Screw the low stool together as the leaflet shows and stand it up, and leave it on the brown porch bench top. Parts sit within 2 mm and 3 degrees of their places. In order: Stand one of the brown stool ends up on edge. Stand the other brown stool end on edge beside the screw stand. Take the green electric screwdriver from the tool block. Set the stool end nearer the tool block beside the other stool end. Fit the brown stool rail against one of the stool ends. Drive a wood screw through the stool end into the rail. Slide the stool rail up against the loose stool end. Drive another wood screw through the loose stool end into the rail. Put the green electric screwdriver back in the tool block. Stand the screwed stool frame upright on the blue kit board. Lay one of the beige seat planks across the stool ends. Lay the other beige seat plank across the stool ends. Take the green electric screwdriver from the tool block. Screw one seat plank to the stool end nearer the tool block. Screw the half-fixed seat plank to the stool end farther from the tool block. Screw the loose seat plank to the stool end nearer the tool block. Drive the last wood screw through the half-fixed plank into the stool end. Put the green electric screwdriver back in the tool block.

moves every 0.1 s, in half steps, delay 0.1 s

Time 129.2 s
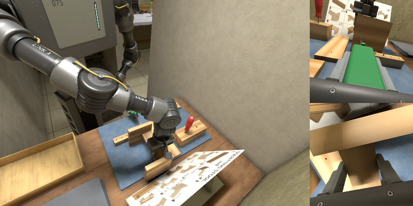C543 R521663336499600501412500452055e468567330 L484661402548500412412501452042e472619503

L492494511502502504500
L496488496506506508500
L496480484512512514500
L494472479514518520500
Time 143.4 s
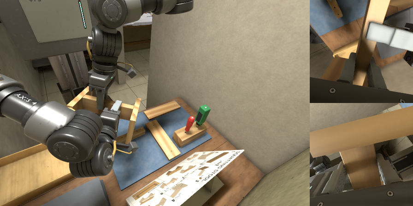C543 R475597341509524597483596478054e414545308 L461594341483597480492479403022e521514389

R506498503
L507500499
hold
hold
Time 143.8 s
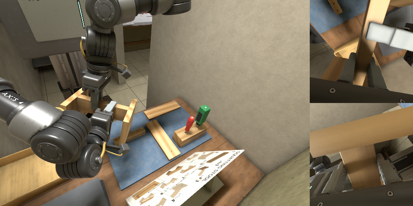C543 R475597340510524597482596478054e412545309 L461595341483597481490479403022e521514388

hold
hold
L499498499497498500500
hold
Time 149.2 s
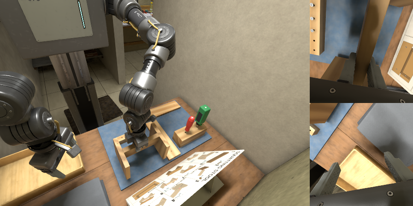C543 R442625305505599509492510401084e387521295 L496649334499600502551502414022e514549383

L500520500499498499500
L500518500497498500500
L500518500
L501516501500500500523
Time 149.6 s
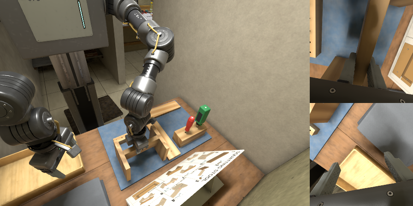C543 R442625305505599509492510401084e387521295 L497654334499600500551501414022e514553383

L500508500
hold
hold
hold
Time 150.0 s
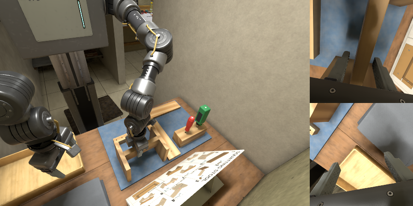C543 R442625305505599509492510401084e387521295 L497655333499600501551501414045e513554383

hold
L499498501
L499482501
L501462501499502499540
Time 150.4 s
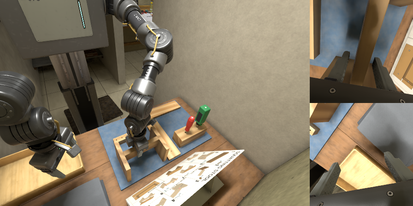C543 R442625305505599509492510401084e387521295 L497654334499600501551501414045e513553383

L506444506499506499540
L510440513499514496540e527448510
L516454521499524493540
L518474527499534490527
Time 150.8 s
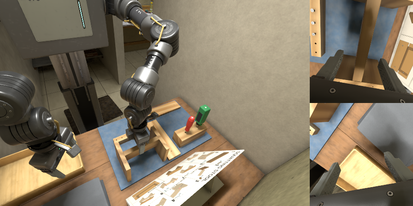C543 R442625305505599509492510401084e387521295 L498643336502600499543498410082e518544385

L523488531499538490500
L523492531499540490500
L521496533497538492500
L517498537497538492500
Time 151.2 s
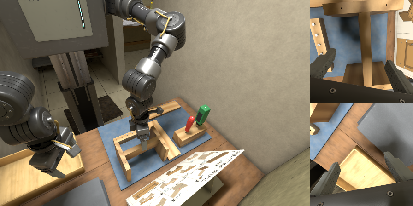C543 R442625305505599509492510401084e387521295 L503641342508600496517495402094e524540389

L517502540499538490500
L514504540499540490500
L513508541499540490500e518490518
L513510541497538492500e521488521
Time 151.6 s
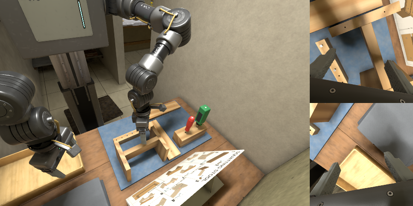C543 R442625305505599509492510401084e387521295 L506642350513599492488493401094e528538393

L511514542497538492500e520498523
L511518545497538492500
L510520547497538492500e528524537
L511526548497538489500e533532541
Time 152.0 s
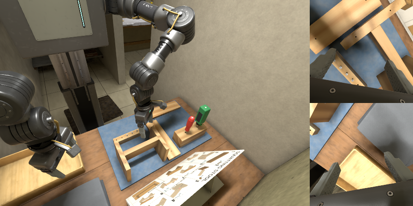C543 R442625305505599509492510401084e388521295 L508646359516598486462493408094e533539399

L511528548497538489500e531538545
L513528547496538490500e531540554
R499500501 L513534549497538492500e534544562
L517536548496538490500e533546569
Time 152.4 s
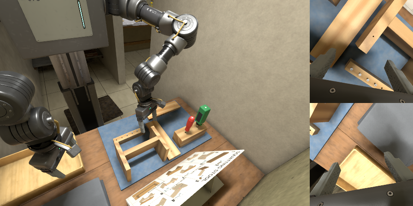C543 R442625305505599509492510401084e387521295 L510652369519596479438495422094e540547410

L524538547494538489500e534544579
L530538544494538489500e533540586
L537538540494534489500e530540595
L538536533494530489500e526536593
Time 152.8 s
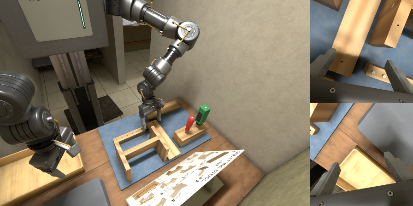C543 R442625305505599509492510401084e387521295 L516659378519594471420498441094e546556426

L533534518494522492500
L523528506496514496500
L510518499
hold
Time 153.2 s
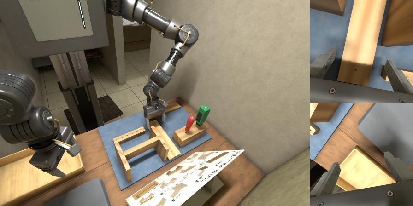C543 R442625305505599509492509401084e387521295 L521665380520592466413500450094e548560435

L499500499
hold
hold
hold
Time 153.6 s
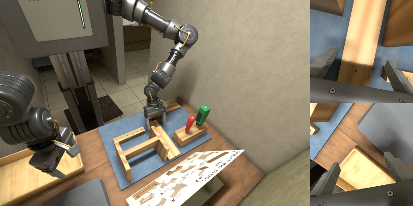C543 R442625305505599509492510401084e387521295 L521665380520592466413500450094e548560435

L500500500
L501504499
hold
hold
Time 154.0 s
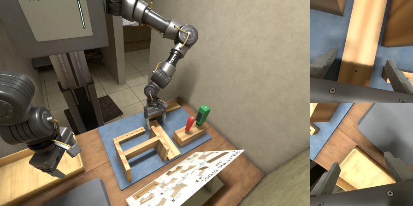C543 R442625305505599509492510401084e387521295 L521666380520592466413500450094e547560435

hold
L501514496
L507528490
L508540486
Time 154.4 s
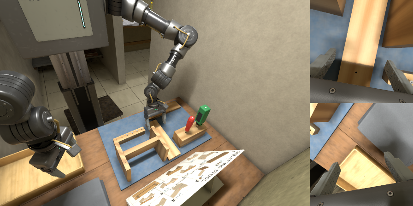C543 R442625305505599509492509401084e387521295 L522669379520592466413500450094e547562435

L510542484
L510538484
L508532489
L506518494
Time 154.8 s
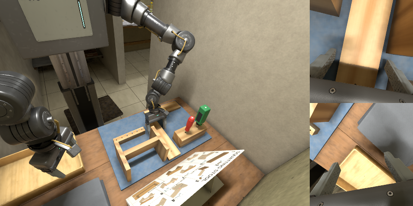C543 R442625305505599509492510401084e387521295 L524676376520592466413500450094e544567432

hold
L500500500
L500500500500500500460
L500500500500500500460
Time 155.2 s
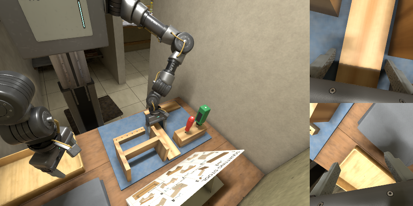C543 R442625305505599509492509401084e387521295 L524677376520592466413500450090e544568432

L500500500500500500460
L500498500500500500460
L500496500500500500490
L500480500500500500490
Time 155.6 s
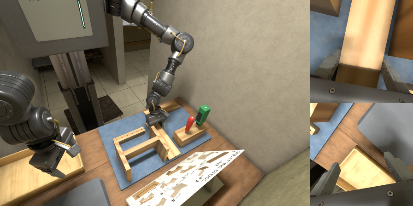C543 R442625305505599509492510401084e387521295 L524677376519592466413500450074e544568432

L500460500500500500490
L503434500501500504500e521450507
L506414500503500511500e527432513
L513398499507502521500
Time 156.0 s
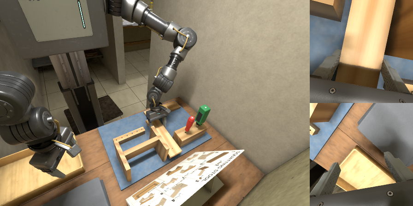C543 R442625305505599509492510401084e387521295 L525666376516593467413497450074e548559434

L516388499510502530500
L517384497511502537500
L516386496513498538500
L511390492513496538500e510426516
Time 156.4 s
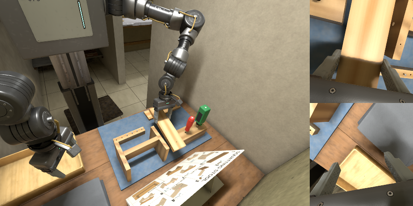C543 R442625305505599509492510401084e387521295 L528643375494596474416481450074e553542441

R500498500499500499515 L508392489513494538500
R501488504497496497500 L506398486511492540500
R506476511496490493500 L503402486511490540500
R521454521494482486500 L500406483513488538500
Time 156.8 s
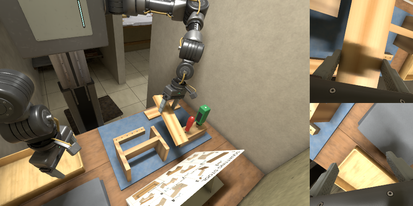C543 R443623306507599508495508400099e387519295 L529623373469593481426464443074e553531442

R535436527494476480500 L496408482511486537500
R552422527496474476500 L494414480511484537500
R564418527497472472500 L496416479510484535500
R572414527499472470500 L494420477510484538500
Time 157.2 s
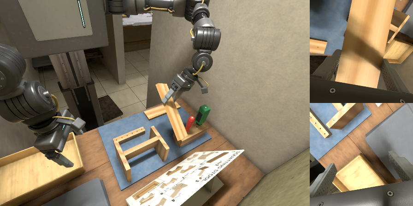C543 R453608312522597507514504401099e384511295 L528605369448584484444452433074e553526440

R572416524499474470500 L493422476509484537500
R574416523500474469500 L492424475509482537500
R571418523500474466500 L492424475507482535500
R571418523500476466500 L490426476507482535500
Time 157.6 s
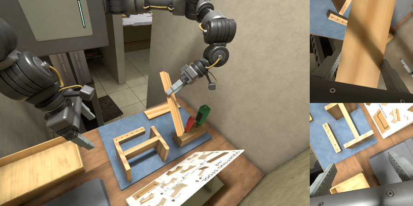C543 R467591316541591512533498406099e382506296 L527590364430569481466445424074e552524437

R568420523500478466500e493484504 L490428476507484535500
R566422521499478465500 L492428475506484537500
R564424521499478465500 L493428476504484538500
R562426520499480465500 L493426476501484538500
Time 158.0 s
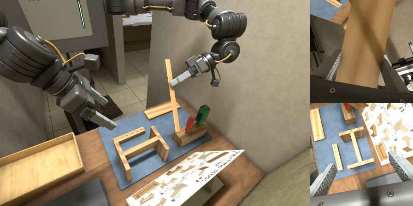C543 R481575321559579519546488412099e381504296 L525575359417550475490442419074e551525435

R557430520499482465500 L494428477501484538500
R554432520499482462500 L494426477501484538500
R550432518499484462500 L494424477499486538500
R548432517497484460500 L496422479496488538500
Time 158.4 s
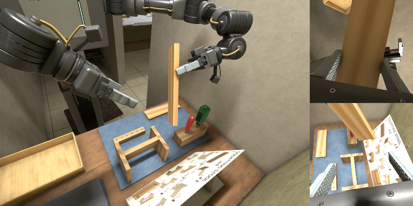C543 R493561325574562527552474418099e380506295 L524560354410528466514444419074e552531437

R545434517497486460500 L499422479494490540500
R542436517497488460500 L501420482493494541500
R540440517499488462500 L503418483490496541500
R535444516497490463500e508524497 L504420487489496537500
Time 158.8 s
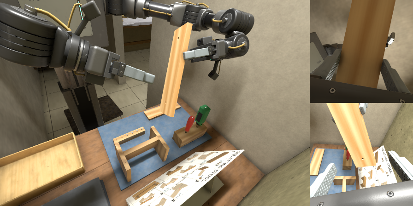C543 R501548328585541533550458424099e380512294 L524544350408501460533447422074e552540437

R533452516499492467500 L504426490489498534500
R530466516499494476500 L504442493490500527500
R527482516500496486500 L504458496493500518500
R517494508501498493500 L503478497496500510500
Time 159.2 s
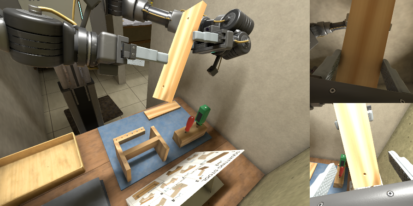C543 R508541331589527537545449427099e384515294 L525532349410481460544449426074e550548434

R507498504
hold
hold
hold
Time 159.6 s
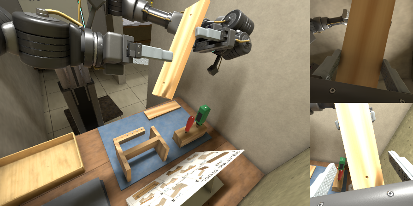C543 R509541332589525537545449426099e385516294 L526531349411479460544449426074e550548434

hold
R513504507
R527508513
R537510517
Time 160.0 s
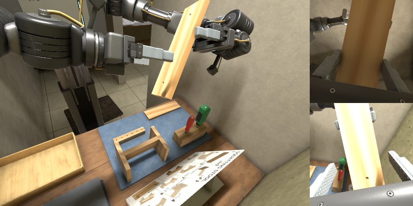C543 R511542333589525537545449426099e387517295 L525531348411479460544449426074e550548434

R540508517499502501500
R537508517
R530506516
R517504508
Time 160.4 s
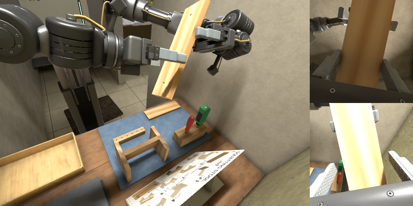C543 R519544336589526537545449426099e395518298 L526531349411479460544449426074e550548434

hold
hold
R497498500500500500460
R499498501500500500460
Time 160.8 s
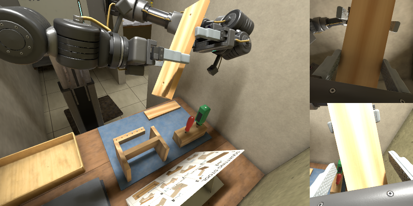C543 R519544336589526537545449426099e396518299 L526531348411479460544449426074e550548434

R499498501500500500460
R500500500500500500460
R500500500500500500460
R499500501500500500490
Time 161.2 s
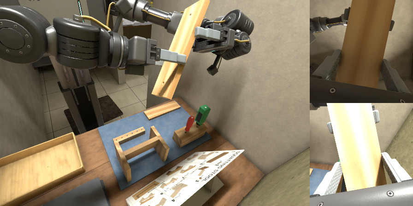C543 R520544336589526536545449426074e396518299 L526531349411479460544449426074e550548434

R499500501500500500490
R499500501500500500490
hold
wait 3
L499498499499498501520
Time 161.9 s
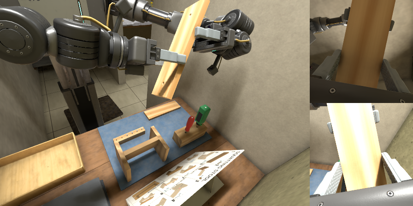C543 R520544336590526536544449426074e396518299 L526531349410480461544449426074e550548434

hold
hold
hold
hold
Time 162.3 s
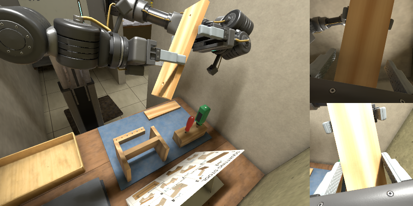C543 R520544337589526536545449426074e396518299 L526531348411479460545449427094e550549434

hold
L507502504
L523506511
L540516520501500499500e513462518
L554528528504500493500e511446525
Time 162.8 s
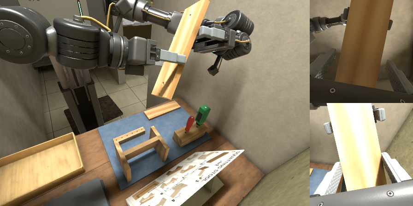C543 R520544336589526536545449426074e396518299 L528532350411479460545449427094e551545436

L541546530510500487500
L510568524518500479500
L482582516525500475500
L470586513528498472500
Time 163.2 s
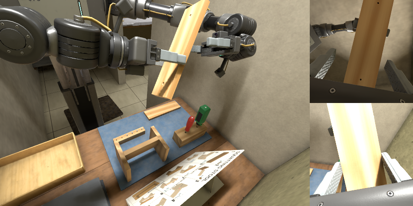C543 R520544337589526536545449426074e396518299 L534543355409492459540452422094e553538441

L472584514528498472500
L473584516527498470500
L477582517527496470500
L479582518530496470500
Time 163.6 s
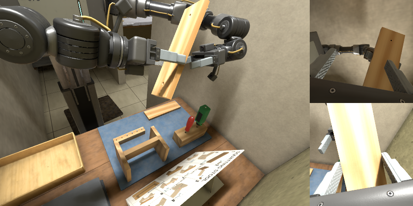C543 R520544336589526536545449426074e396518299 L529560358411518458533461414094e554538446

L479580521530496470500
L480578520528496472500
L479578521527496470500
L482578521527494470500
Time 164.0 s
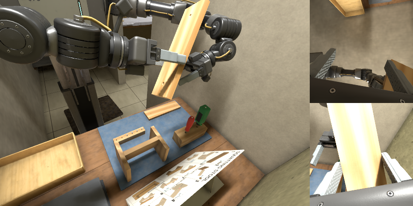C543 R520544337589526536545449426074e396518299 L525577362418543462529473408094e554538449

L484576524527494470500
L484576527525494472500
L486574528525492472500
L487574530527492470500
